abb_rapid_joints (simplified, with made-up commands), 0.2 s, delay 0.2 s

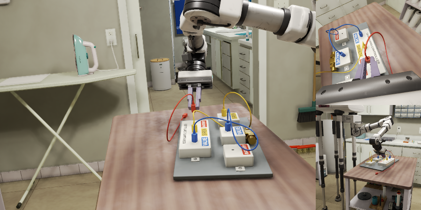R joints -5 111 111 114 82 109 5, 595 -179 108, 22 68 -70, 95 -30 0, 12. Torso joints 559. Base. Camera 762 862 420, -5 -96 -27, -99 8 -9
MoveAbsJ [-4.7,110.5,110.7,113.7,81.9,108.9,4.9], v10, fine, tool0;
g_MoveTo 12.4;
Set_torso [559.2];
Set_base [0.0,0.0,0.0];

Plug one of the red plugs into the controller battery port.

MoveAbsJ [-2.9,110.9,113.4,113.1,81.7,107.7,4.5], v60, fine, tool0;
g_MoveTo 0.3;
